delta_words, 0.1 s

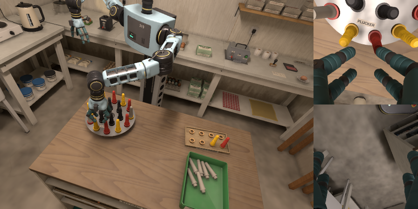R -458 561 1155, 0 100 0, 76 0 -65, 112, tips 19 -66 131, 19 66 131, -19 66 131, -19 -66 131. L -195 668 550, -1 100 -3, 100 1 0, 27, tips 19 21 131, 19 -22 131, -19 -21 131, -19 21 131. Base. Camera 829, 9 70 71, 99 -13 0

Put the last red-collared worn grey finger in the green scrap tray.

R left 1 down 1 tipaway 0 L left 39 up 8 away 21 tipnear 4 cw 10 open 1t500499500i500500500m500500500r500499500 B500500500
